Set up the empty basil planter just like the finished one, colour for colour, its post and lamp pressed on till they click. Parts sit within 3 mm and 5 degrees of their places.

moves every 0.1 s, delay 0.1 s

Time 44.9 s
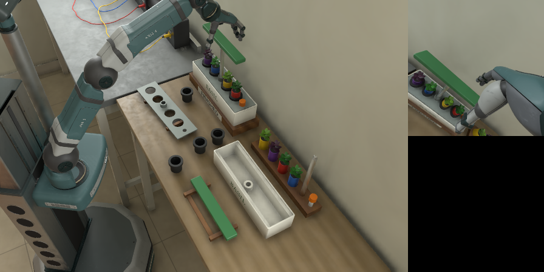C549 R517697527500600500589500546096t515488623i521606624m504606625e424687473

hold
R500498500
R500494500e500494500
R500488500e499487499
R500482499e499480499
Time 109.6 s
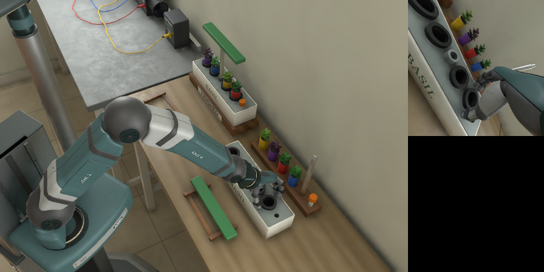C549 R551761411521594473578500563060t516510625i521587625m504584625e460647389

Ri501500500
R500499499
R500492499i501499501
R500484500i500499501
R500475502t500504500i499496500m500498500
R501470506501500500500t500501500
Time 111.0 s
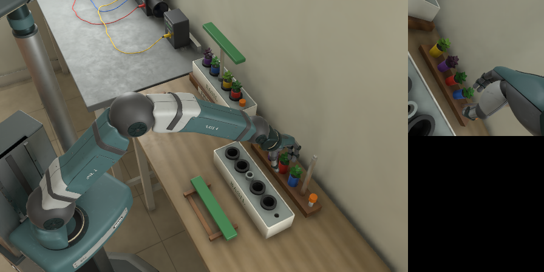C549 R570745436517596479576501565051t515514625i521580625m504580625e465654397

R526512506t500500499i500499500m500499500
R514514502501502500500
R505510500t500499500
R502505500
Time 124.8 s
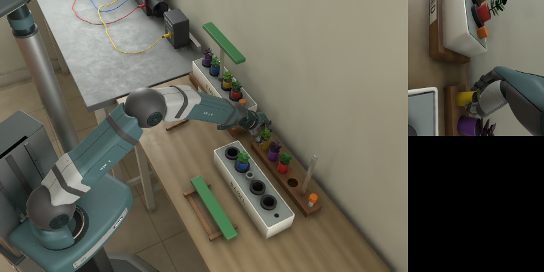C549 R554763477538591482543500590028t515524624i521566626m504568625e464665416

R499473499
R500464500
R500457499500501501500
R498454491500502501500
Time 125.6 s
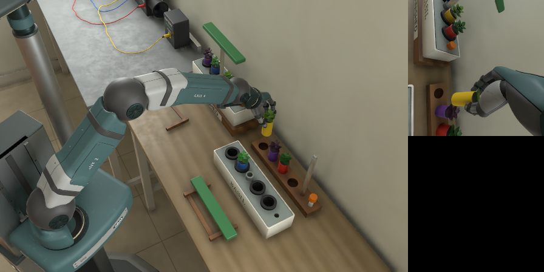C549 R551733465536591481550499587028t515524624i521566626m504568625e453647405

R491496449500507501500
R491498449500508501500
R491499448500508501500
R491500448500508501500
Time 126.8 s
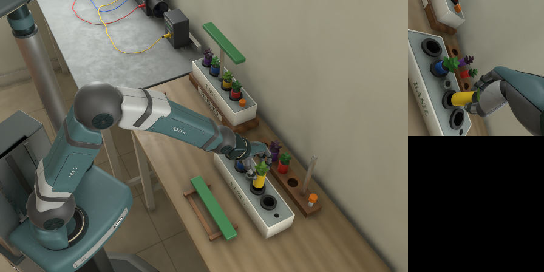C549 R543744425528593474568500573028t515524624i521566626m504568625e447638391

R500500500
hold
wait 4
R500504499500500499500
R500508500500499498500
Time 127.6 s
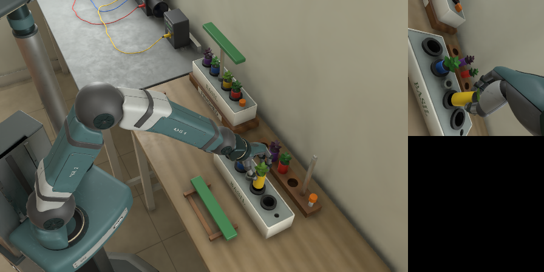C549 R543744425528592474568499573028t515524624i521566626m504568625e447638391

R499512500t499508499m500498500
R499515500
R500520500
R500522500
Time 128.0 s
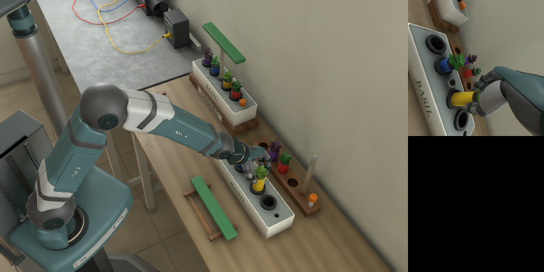C549 R543750425530592475568499574028t514524625i521566626m504568625e451641392

R500521500
R500516500
R499508500t502508498
R499502500
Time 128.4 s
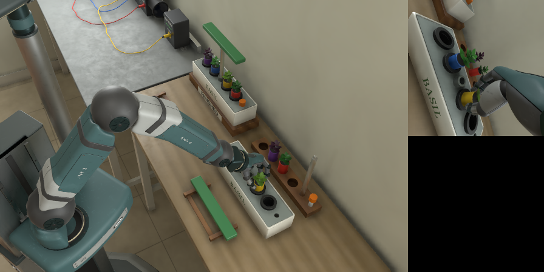C549 R543758425530592474568499574028t514524625i521566626m504568625e454644393

hold
hold
Rt500506499i500496499
Rt500502500i500499500m500499500
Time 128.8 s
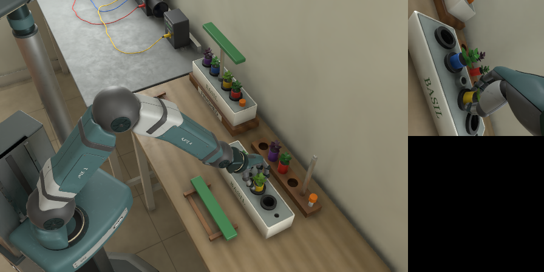C549 R543758425530592475568499574028t515524624i521567626m504568625e454644393

Rt500499500i500501500m500501500
Rt500497500i500503500m500504500
Rt500495500i500505500m500506500
Rt500494500i500508500m500506500
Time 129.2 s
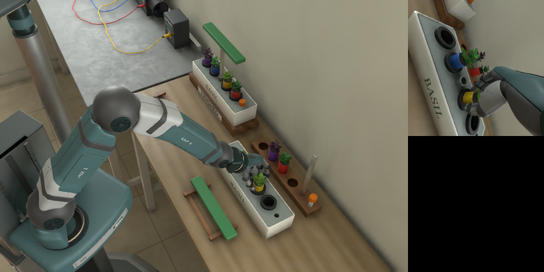C549 R543758425530592475568499574037t515520625i521571626m504573626e454644393

Rt500497500i500506500
hold
Rt501501500
hold
Ri500499500
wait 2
R500491500
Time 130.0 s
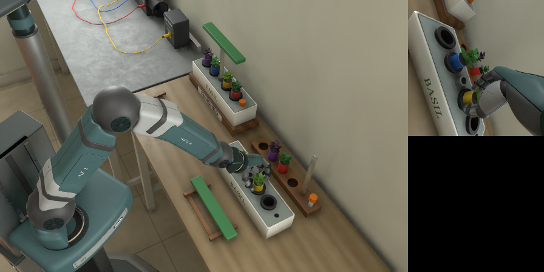C549 R543758425530592475568499574041t515519624i521575626m504575626e454644393

R500482499
R500476499
R500475500i500501500
R501473501
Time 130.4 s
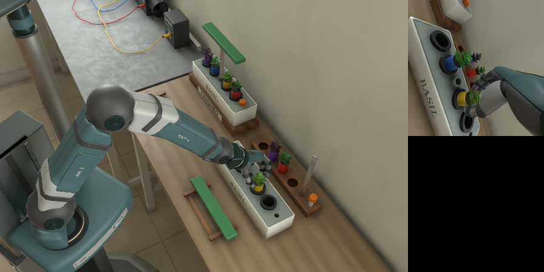C549 R543750425530592475568498574041t515519624i521574626m504575626e450640392

R502472505500499500500t500499500i500502500m500501500
R508472518499496500500
R514476532499494500500t500498500m500502500
R519486543499493499500
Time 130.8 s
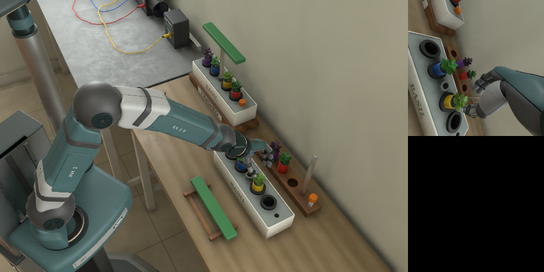C549 R546738432531592475564499577044t515518624i521576626m504576626e447639392

R522496548499492499500t500498500i500502500m500502500
R522504550499493499500
R521510550500493499500t500498500
R519519546500494499500m500501500
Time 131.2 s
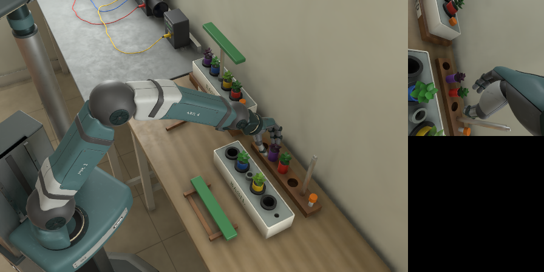C549 R555738449534591477557500582047t515516624i521578626m504578626e456647402

R515525538500495499500t500498500i500501500
R509526525500496499500
R504522513
R501513505
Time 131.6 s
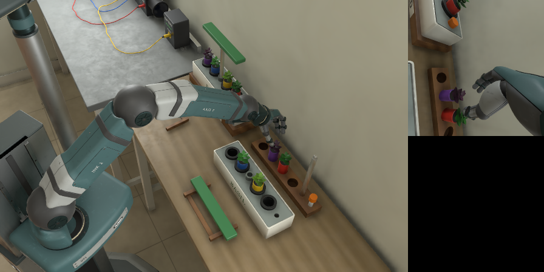C549 R561747463536591478551501586049t515515624i521579626m504579626e463657408

R500507502
hold
hold
hold
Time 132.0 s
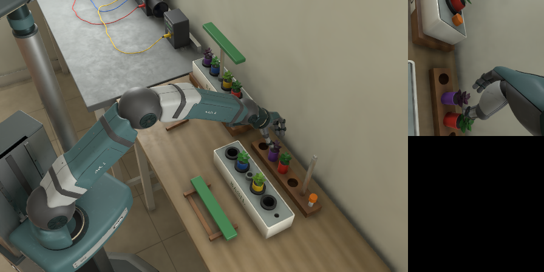C549 R561750464536591479551500586049t515514624i521579626m504579626e463658409

hold
hold
R500507500
R500514500t500502500i500498500m500499500
R501520500i500499500
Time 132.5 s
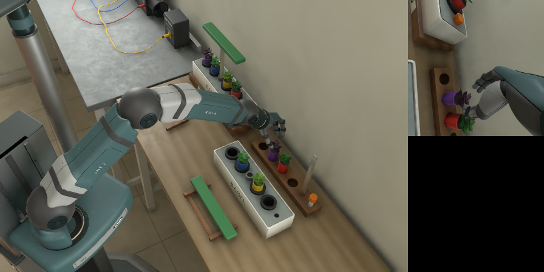C549 R561754464536591479551500586048t515515624i521578626m504578626e464660410

R501522500t500501500
R500521500t500505499i500496499m500498499
R500518500t500503500i500497500m500497500
R500515500t500504500i500497500m500498500
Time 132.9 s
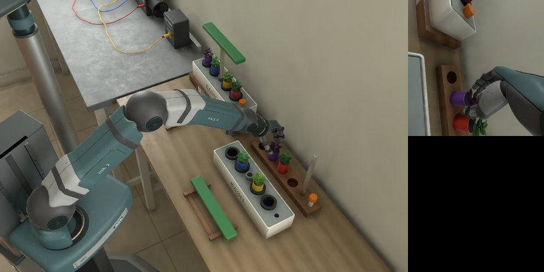C549 R561762464536591479551500586042t515518624i521575625m504577625e467664411

R500512500t500499500i501500500m501500500
R499507500t500499500i500500499m500499500
Rt500499500i500501500m500499500
hold
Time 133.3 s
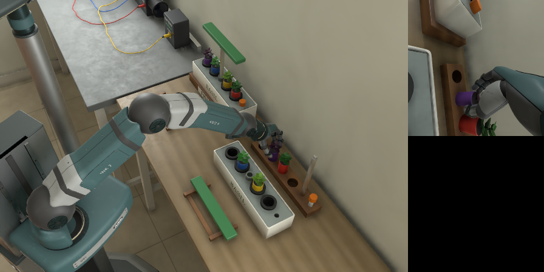C549 R561765464536591479551500586042t515518624i521575625m504575625e468666412

Rt500505500i500496500m500495500
Ri500495500m500495500
Ri500495500m500495500
Rt500504500i500495500m500495500
Rt500504500i500495500m500495500
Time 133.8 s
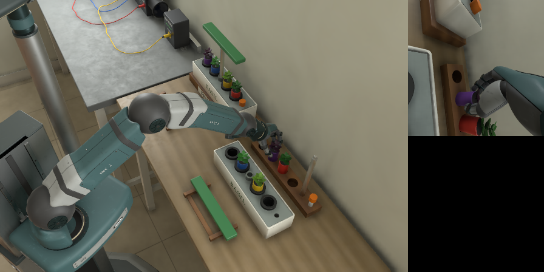C549 R561765464536591479551500586033t515523624i521570625m504570625e468666412

Rt500504500i500495500m500495500
Rt499500500i500499500m500499500
Rt500505499i500498499m500499499
Rt501509498i500496499m500498499
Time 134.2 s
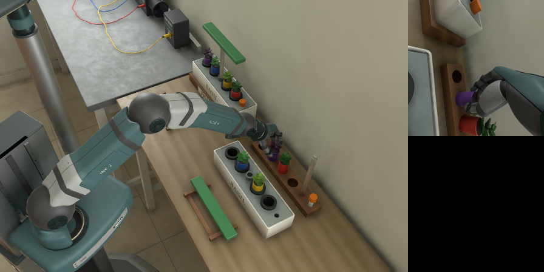C549 R561765464536591479551500586030t515523625i521567626m504567626e468666412

hold
Rt501509498i500495499m500496499
Rt500506499i500497499
hold
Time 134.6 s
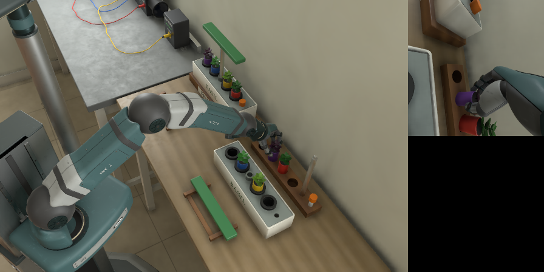C549 R561765464536591479551500586028t515525624i522567625m504567626e468666412

hold
R500491499m501497499
R500483499
R499476500
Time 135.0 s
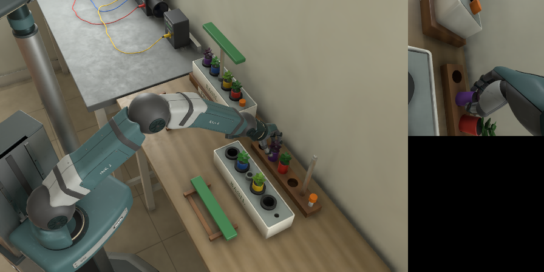C549 R561762464536591479551500586028t515524624i522567625m504567626e467664411

R496473500
R488469498
R477466496500500501500
R465468495501499502500
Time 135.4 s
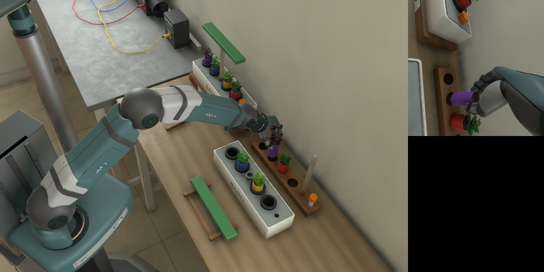C549 R556749463536591479550500586028t515524624i522567625m504567626e460655408

R458474495t501507499
R454481494501498502500t501508499i499496500m500496499
R452486494500498502500t501509498i499495499
R453492494500497502500
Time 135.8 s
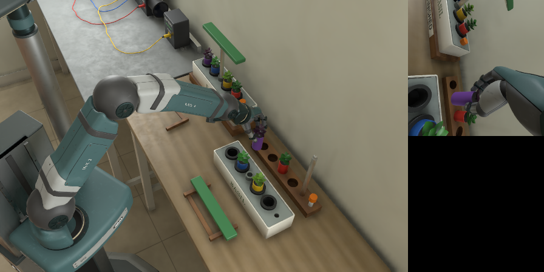C549 R540741461535592481549499587028t516524625i521567626m504567626e447642403

R458499495t500508498
R471507497501499502500
R484511499
R494510500t500507499i500497499m500497499
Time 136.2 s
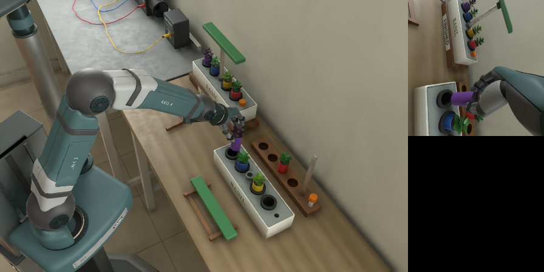C549 R525741459534593483547499588028t516524624i521566625m504567626e440638401

R498506500t500506499
hold
hold
hold
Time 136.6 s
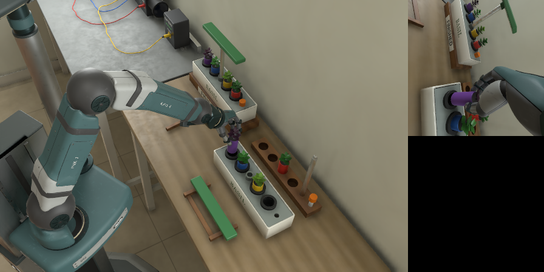C549 R524744460533593483547500589028t516524624i521567625m504567626e441638401

R500500500
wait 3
R501502500499498498500
R501504500498496496500
R500507500498496496500
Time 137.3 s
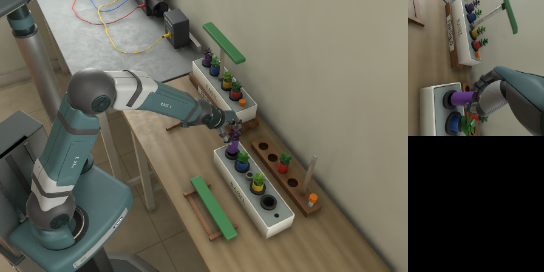C549 R524745460536592483544500590028t516524624i521567625m504567626e441638401

R499509500499497498500
R499513500
R500517500
R500520500500500500500
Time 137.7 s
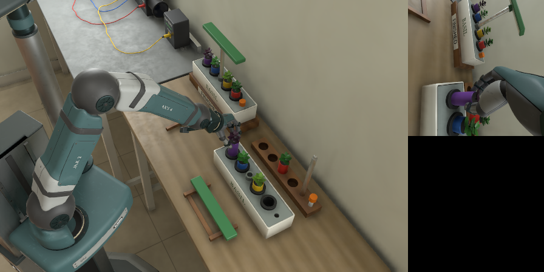C549 R524750460538591483542500591028t516524624i521567625m504567626e444640403

R500520499
R499517499
R500512500
R500506500
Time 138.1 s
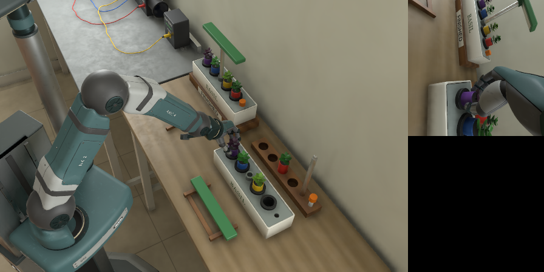C549 R524757460538591483542500591028t516524624i521567625m504567626e447643406

hold
hold
hold
R500500500t500505499i500498500m500498499
Rt500502500i500499500m500499500
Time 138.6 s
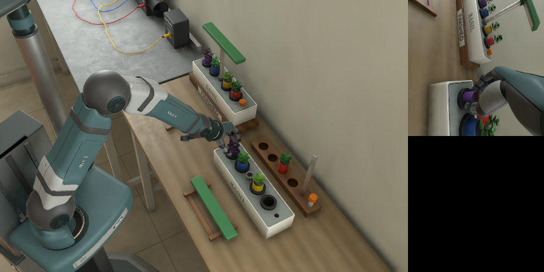C549 R524758460538591483542500591028t516524624i521567625m504567626e447643406

Rt500499500i500501500m500501500
Rt500497500i500503500m500503500
Rt500495500i500505500m500505500
Rt500494500i500507500m500508500
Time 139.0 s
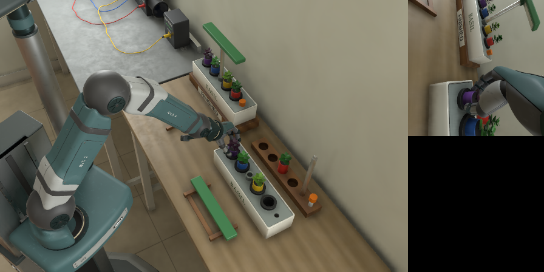C549 R524758460538591483542500591034t516521625i521570625m504570626e447643406

Rt500497500i500505500m500505500
hold
Rt500501500
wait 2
R500491500
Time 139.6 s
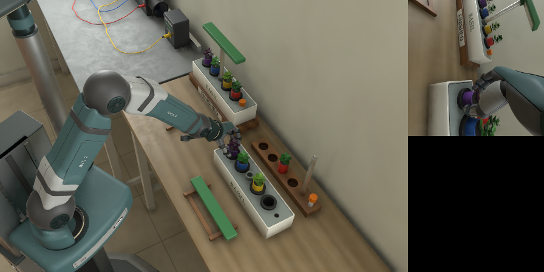C549 R524758460538591483542500591041t515519625i521575625m504575626e447643406

R500482500
R500476500
R499476499
R501475499502502501500
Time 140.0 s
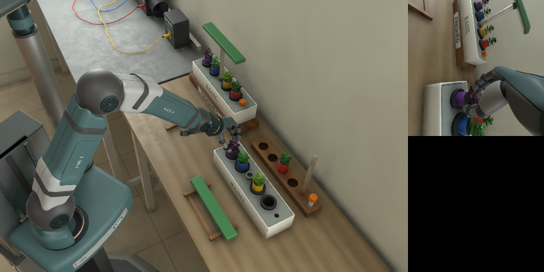C549 R524748460538591483542500591041t515519625i521575625m504575626e443640403

R502476499503505502500t500499500i500501500
R506478498506509504500
R511481498508513506500m500501500
R515485497509515507500
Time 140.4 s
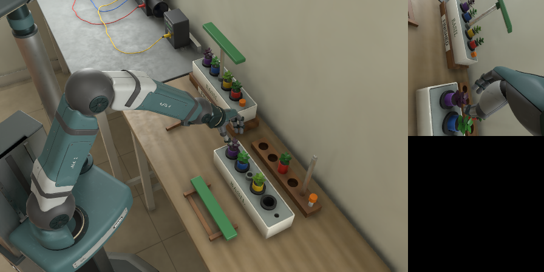C549 R527740459531594486553495585042t515518625i521575625m504575626e440637400

R518489496509515506500i500501500m500501499
R520492494509515506500
R521494494509515506500t500499500
R523496494509514505500
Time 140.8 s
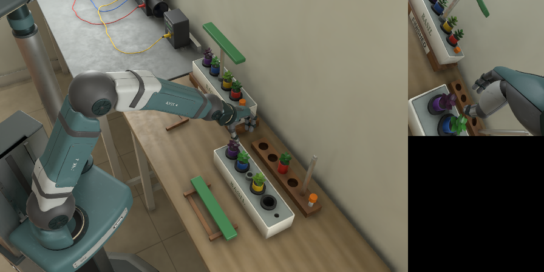C549 R535736457519598494573490568044t515518625i521576625m504576625e443638399

R524498493508514505500i500501500m500501500
R526500493509515505500t500499500
R527501492509515505500
R527502492509515505500
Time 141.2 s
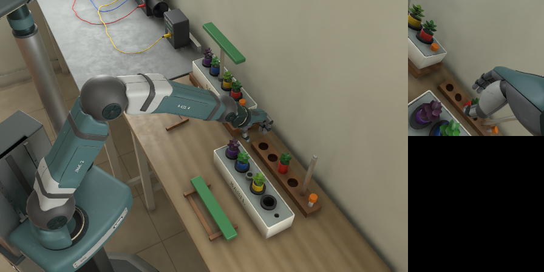C549 R544736455511599502585489552045t515517625i521577625m504577625e449642399

R527503492509515505500t500499500m500501500
R526504493509515504500
R526505492510515504500t500499500i500501500
R525507492510515504500t500499500
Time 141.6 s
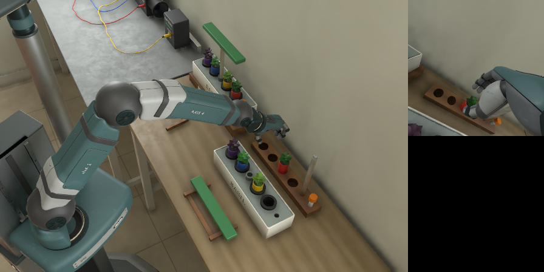C549 R557738453505599516596490527047t515516625i522577625m504578625e456647399

R524508492510514504500t500499500m500501500
R522510493510514504500
R519512494510514504500t500499500i500501500
R517515494510514504500
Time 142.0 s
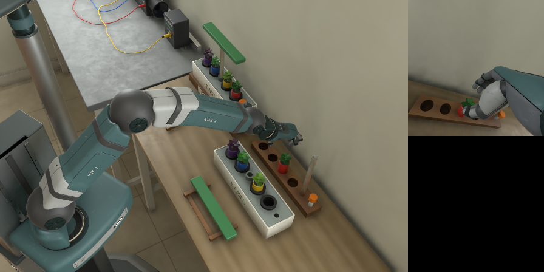C549 R564742451504596527599494508048t515516625i522578625m504579625e463653400

R515516494510514504500t500499500m500501500
R509516496509511504500
R505514497507508503500
R502510498504505501500
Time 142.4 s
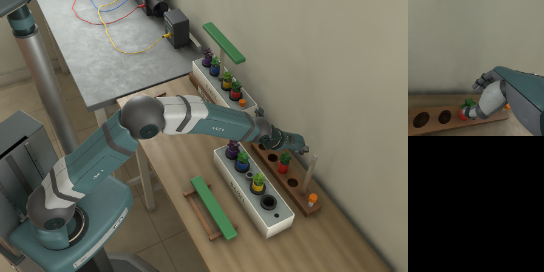C549 R569749450504592539600500490049t515515625i522579625m504579625e467657400

R501506498502503500500
R500502499501501500500
hold
hold
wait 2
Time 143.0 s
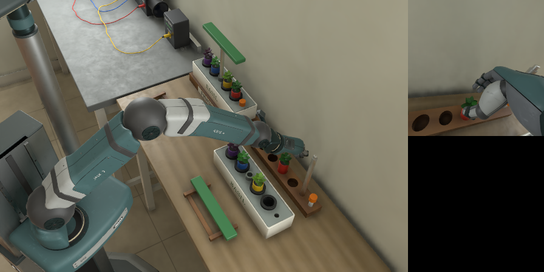C549 R569750450505591541599500489049t515515625i522579625m504579625e467658400

R500507499
R501514499t500501500i500499500
R501521500t500506499i499497500m500499500
R501523500t500503500m500497500
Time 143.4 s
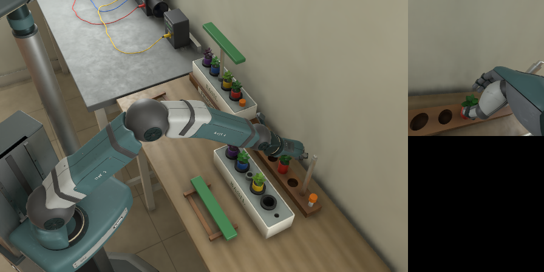C549 R570756450505591540599500489045t515518624i521577625m504579625e469660401

R500521500t500503500m500499500
R500518499i500498500m500496500
R500515499t500503500i500498500m500499500
R499513499t499500500i500499500m500498500
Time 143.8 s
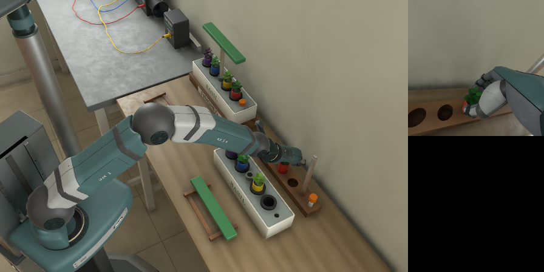C549 R570763449505591540599500489041t515519624i521575625m504576625e472665402

R499507500t500499500
Rt500499500
hold
Rt500505500i500495500m500496500
hold
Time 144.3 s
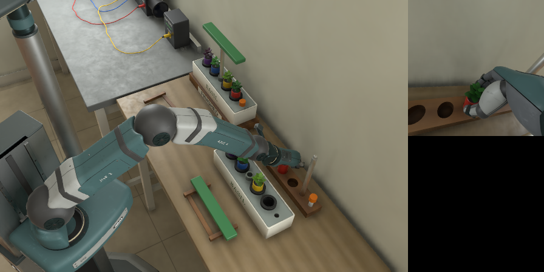C549 R569765450505591540599500489041t515519624i521574625m504575625e472665402

Rt500505500i500495500m500496500
Rt500504500i500495500m500496500
Rt500504500i500495500m500496500
Rt500499500i501500500m500496500
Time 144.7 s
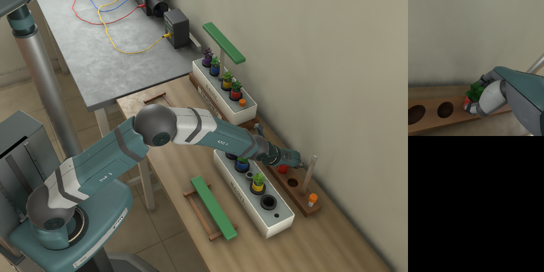C549 R569765450505591540599500489031t515524625i521568626m504570625e472665402

Rm500496501
Rt500504499i500497499m501500500
Rt501510498i499493499m500500499
Rt500508499i500495499m500501499
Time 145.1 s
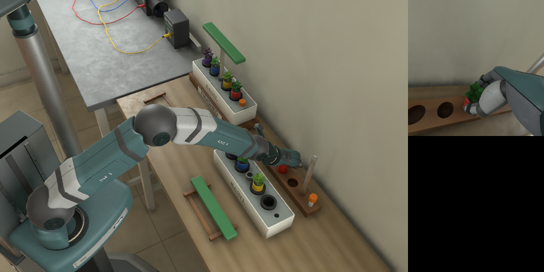C549 R569765450505591540599500489030t515523625i521567625m504568626e472665402

Rm500499499
hold
hold
R500491500t501507499i499495499m500498500
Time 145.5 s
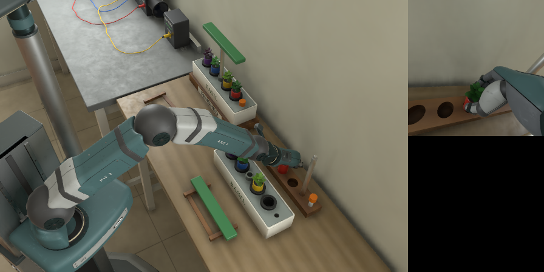C549 R569765450505591540599500489029t515524625i522567625m504569625e472665402

R500481500
R500472499
R500467499
R500458499t501508498i500494499m500498499
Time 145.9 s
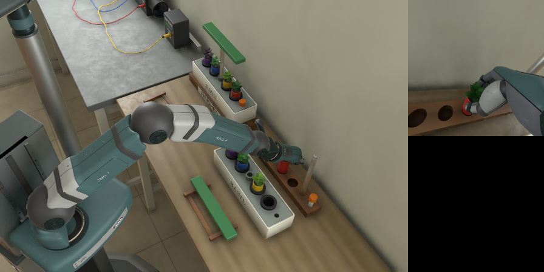C549 R569755449505591540599500489029t515524625i521567625m504569625e469660401

R499450497499500501500t502509498
R495446490
R491449483499501500500
R486457472499502500500
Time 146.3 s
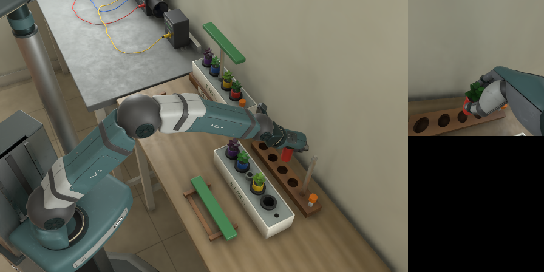C549 R568733445505592539599500488028t516525624i521567626m504569625e461650396

R482468462499503500500
R479482454499505500500
R477495451499506501500
R477508451499506501500
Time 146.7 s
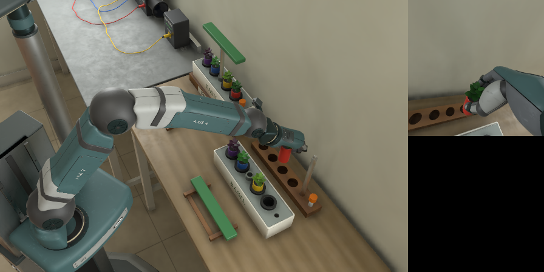C549 R559725428508592538598500481028t516525624i521567626m504569625e450639388

R478518453498506501500
R483529462498505501500
R488537472
R494535484499502500500
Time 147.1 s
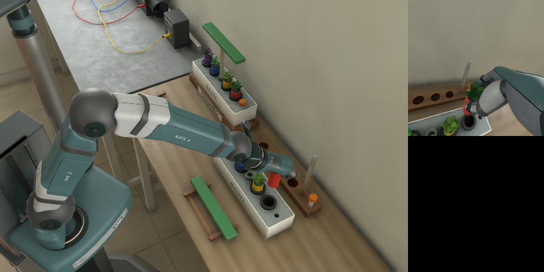C549 R552734413509593536597500475028t516525624i521567626m504569625e447637383

R498526493
R499515497
R499506499t500508498i499493498
R500502499
